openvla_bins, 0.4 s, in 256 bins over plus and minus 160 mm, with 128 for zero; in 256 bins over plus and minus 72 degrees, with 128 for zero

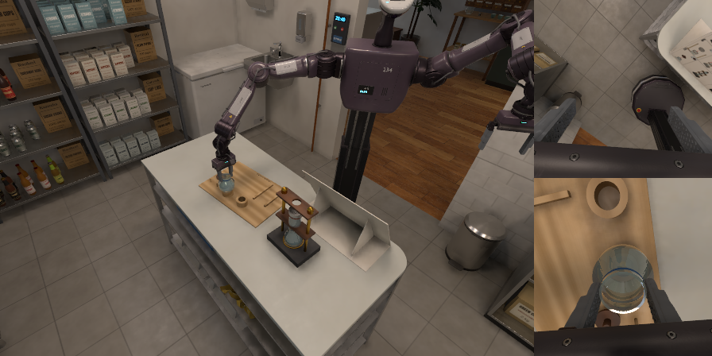R -208 -7 1499, 0 76 65, -76 42 -49, 51. L 768 -98 970, 0 76 65, -97 -15 18, 110. Base. Camera 1087, 0 -76 -65

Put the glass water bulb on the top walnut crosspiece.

128 115 116 128 128 128 94 128 128 128 128 128 128 255 128 128 128
